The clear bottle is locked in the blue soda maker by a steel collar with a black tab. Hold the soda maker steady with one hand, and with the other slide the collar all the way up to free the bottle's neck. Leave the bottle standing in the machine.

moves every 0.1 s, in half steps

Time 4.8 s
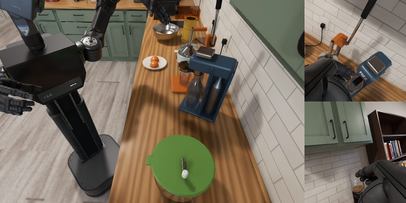C546 R426571325588542520538459417081t513490603i518589604m503590605r489590602l476588586e327600294 L506568443524551418422460452081t513510603i518411604m503410605r489410602l476412586e430577512

R498500502 L498498502
Le490490497
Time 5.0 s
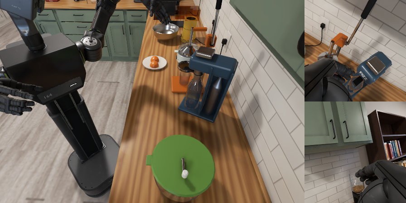C546 R426571325588542520538459417081t513490603i518589604m503590605r489590602l476588586e327600294 L506568443524551418422459452081t513510603i518411604m503410605r489410602l476412586e430577512

Le477478493
L498500500t500499500i500501500m500502500r500502500l500501501e465468489
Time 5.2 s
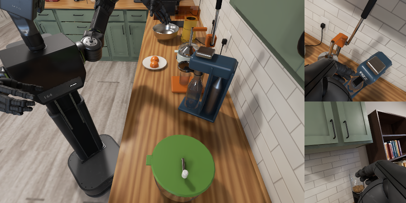C546 R426571325588542520538459417081t513490603i518589604m503590605r489590602l476588586e327600294 L507568443523551418422459452081t513510603i518411604m503411605r489410602l476412586e429575511

R496498499 L497512492504504499500t500493501i500507501m500507500r500507500l500505503e483482494
L496526481508510499500t500488501i500512501m500512500r500512500l500509504e512506502
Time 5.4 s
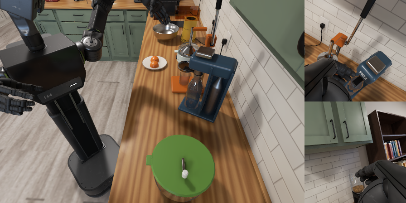C546 R426571325588542520538459417081t513490603i518589604m503590605r489590602l476588586e327600294 L506569442523552418421460453078t513506604i518416605m503415605r490415602l476415588e427573510

L498548469516518498500t500485501i500514501m500512500r500512500l501509504e541530509
L501568460520524499500t500488500i500512500m500512500r500512500l501508503e550530507
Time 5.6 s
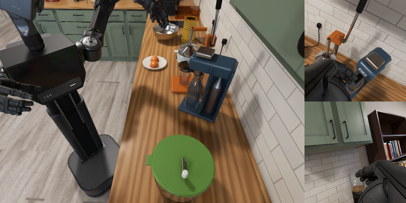C546 R425571325588542520538459417081t513490603i518589604m503590605r489590602l476588586e327600294 L506573439519556419419463455059t513496605i518426606m503424605r490423602l477422590e429575511

L505582450527530497500t500489500i500511500m500512500r500512500l500509502
L503592446529534496500t500489500i500510500m500512500r500512500l500509501
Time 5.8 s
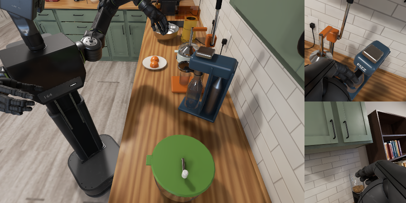C546 R426571325588542520538459417081t513490603i518589604m503590605r489590602l476588586e327600294 L507581435512562422415467460046t513490605i518432606m503431605r490431602l477428592e433577511

L501594444533536496500t500491500i500503500m500502500r500505500l500507500
L501596446533536494500t500501500i500501500m500501500l500501500
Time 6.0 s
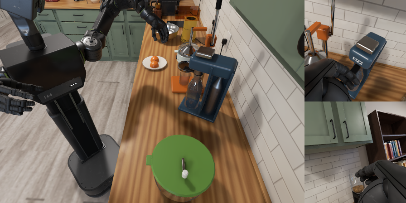C546 R426571325588542520538459417081t513490603i518589604m503590605r489590602l476588586e327600294 L507589430505569428410471467038t513485605i518435606m503434605r490435602l477432592e437578511

L505594448533536494500t500498500i500503500m500503500r500502500l500504500
L507594450531536492500t501486497i500510498m500506499
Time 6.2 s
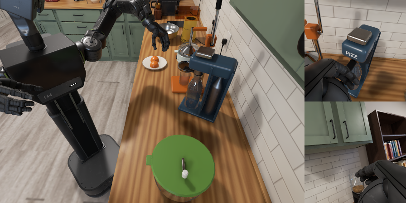C546 R426571325588542520538459417081t513490603i518589604m503590605r489590602l476588586e327600294 L507598426499576435406476474036t513485605i518437606m503436605r490436602l477434592e442578510

L510592453531536492500t500499500i500502500m500501500r500501500l500501500
L510592455531536492500t500502500m500501500r500501500l500501500
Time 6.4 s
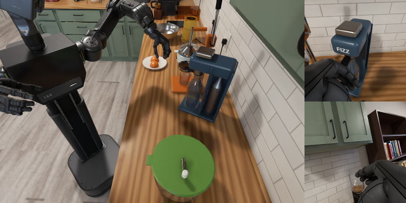C546 R426571325588542520538459417081t513490603i518589604m503590605r489590602l476588586e327600294 L508606422494582442404480482029t513480604i518440605m503437605r490437602l477434592e447578508

L512590455532534490500e564494470
L514588455532534488500i500499500e567496466
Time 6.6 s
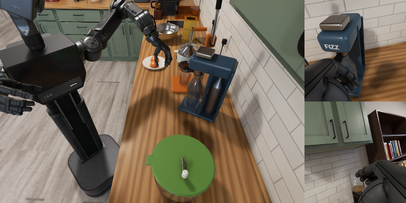C546 R426571325588542520538459417081t513490603i518589604m503590605r489590602l476588586e327600294 L509614419491587451402484490033t513483604i518438606m503438605r490437602l477435592e452578506

L516586458532534488500
L518584458530534488500
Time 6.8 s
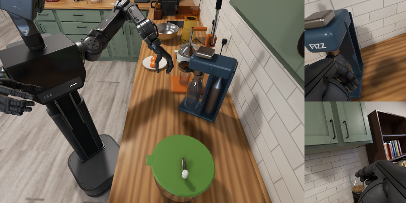C546 R426571325588542520538459417081t513490603i518589604m503590605r489590602l476588586e327600294 L511621415489591461401488499033t513484604i518438605m503438605r490437602l477436592e458577503

L521582460530534486500
L525580461530534484500
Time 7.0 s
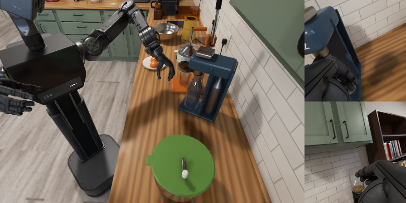C546 R426571325588542520538459417081t513490603i518589604m503590605r489590602l476588586e327600294 L513629412489595470401492509033t513484604i518438605m503438605r490437602l477436592e465580499

L528578459530534484500
L530576460531534482500
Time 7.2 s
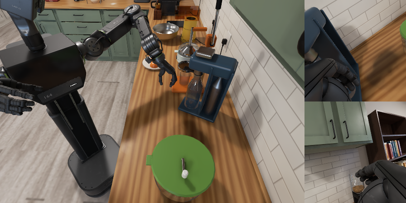C546 R426571325588542520538459417081t513490603i518589604m503590605r489590602l476588586e327600294 L515636409491598480402495519033t513484604i518438605m503438605r490437602l477436592e472584496

L532574460529532482500
L534572460529532480500
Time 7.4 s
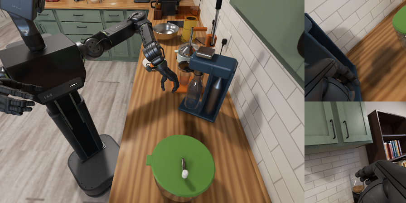C546 R426571325588542520538459417081t513490603i518589604m503590605r489590602l476588586e327600294 L518642405495599489404498528033t513484604i518438605m503438605r490437602l477436592e478591492

L536568458529532480500
L538564459529532478500
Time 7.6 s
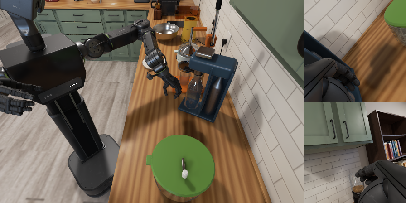C546 R426571325588542520538459417081t513490603i518589604m503590605r489590602l476588586e327600294 L522648402500600498407501537033t513484604i518438605m503438605r490437602l477436592e482600488

L542560459529530476500
L544556459530528474500e530594439
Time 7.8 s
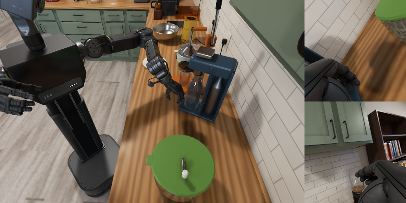C546 R426571325588542520538459417081t513490603i518589604m503590605r489590602l476588586e327600294 L526654399507600506411503545033t513484604i518438605m503438605r490437602l477436592e486609483

L546552458530528472500e524584439
L546548458530528472500e520570438
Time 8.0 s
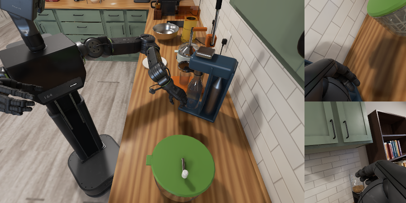C546 R426571325588542520538459417081t513490603i518589604m503590605r489590602l476588586e327600294 L530658395515598514415506553033t513484604i518438605m503438605r490437602l477436592e488616478

L548542458530526470500
L550538460530524470500
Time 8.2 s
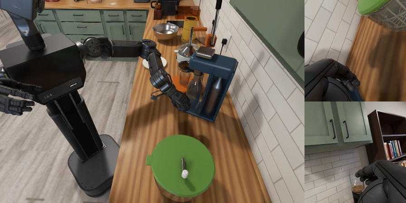C546 R426571325588542520538459417081t513490603i518589604m503590605r489590602l476588586e327600294 L534662392525595521420507560033t513484604i518438605m503438605r490437602l477436592e489622473

L552530460530522468500
L551524464531520466500
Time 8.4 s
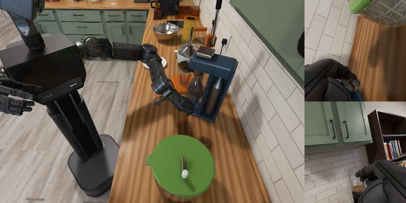C546 R426571325588542520538459417081t513490603i518589604m503590605r489590602l476588586e327600294 L539665389534590527425508566033t513484604i518438605m503438605r490437602l477436592e490626468

L551514468531516464500
L550506472531514464500
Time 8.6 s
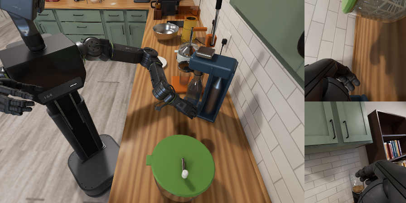C546 R426571325588542520538459417081t513490603i518589604m503590605r489590602l476588586e327600294 L544666386545583533430510570033t513484604i518438605m503438605r490437602l477436592e491629463

L547496480531508464500
L544488486533504464500
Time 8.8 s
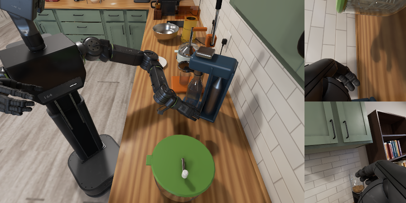C546 R426571325588542520538459417081t513490603i518589604m503590605r489590602l476588586e327600294 L548666385554575539432510573033t513484604i518438605m503438605r490437602l477436592e491631459

L539478495533500464500
L532468500533496464500
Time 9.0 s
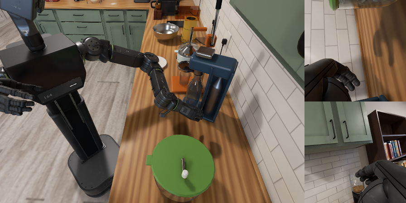C546 R426571325588542520538459417081t513490603i518589604m503590605r489590602l476588586e327600294 L552664384561565546433510574033t513484604i518438605m503438605r490437602l477436592e492633455

L519460492527496467500e478564455
L511466508523492477500e444616450
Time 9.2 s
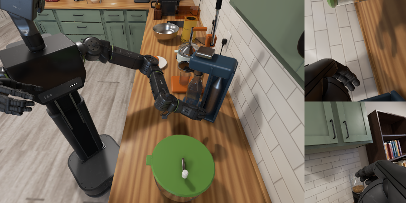C546 R426571325588542520538459417081t513490603i518589604m503590605r489590602l476588586e327600294 L554660383566555551434511574033t513484604i518438605m503438605r490437602l477436592e491635452

L507478521518490484500e428630450
L507486537518486488500e437598459
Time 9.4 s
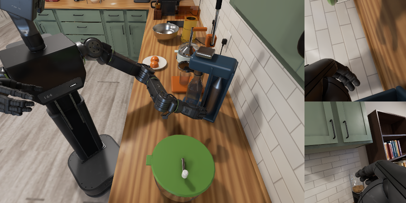C546 R426571325588542520538459417081t513490603i518589604m503590605r489590602l476588586e327600294 L554658385567550556432509573033t513484604i518438605m503438605r490437602l477436592e485647448

L506484533518486488500e454564464
L502474531520484486500e456556454
